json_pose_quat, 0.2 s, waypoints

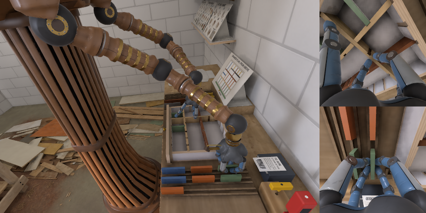R 673 -286 58, 0 0 -100, 70 72 0, 19, tips 0 -20 179, 19 1 179, 1 19 179, -19 -1 179. L 559 107 89, -3 -3 -100, -2 100 -3, 12, tips 0 15 178, 130 0 171, 0 -17 179, -144 0 158. Base. Camera 456 -780 793, -12 82 -56, 99 5 -13
{"right": {"position": [0.673, -0.286, 0.058], "rotation": [0.000, 0.377, 0.926, -0.001], "gripper": 0.019, "thumb": [0.000, -0.020, 0.179], "index": [0.019, 0.001, 0.179], "middle": [0.001, 0.019, 0.179], "ring": [-0.019, -0.001, 0.179]}, "left": {"position": [0.559, 0.107, 0.089], "rotation": [0.017, 0.012, -1.000, 0.015], "gripper": 0.012, "thumb": [0.000, 0.015, 0.178], "index": [0.130, 0.000, 0.171], "middle": [0.000, -0.017, 0.179], "ring": [-0.144, 0.000, 0.158]}, "base": [0.000, 0.000, 0.000]}

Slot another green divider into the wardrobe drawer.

{"right": {"position": [0.672, -0.285, 0.111], "gripper": 0.000, "thumb": [0.000, -0.011, 0.174], "index": [0.007, -0.001, 0.172], "middle": [0.000, 0.008, 0.173], "ring": [-0.009, 0.001, 0.172]}, "left": {"position": [0.542, 0.175, 0.126], "gripper": 0.024, "thumb": [0.000, 0.021, 0.178], "index": [0.144, 0.000, 0.160], "middle": [0.000, -0.022, 0.179], "ring": [-0.145, 0.000, 0.157]}, "base": [0.001, 0.001, -0.001]}
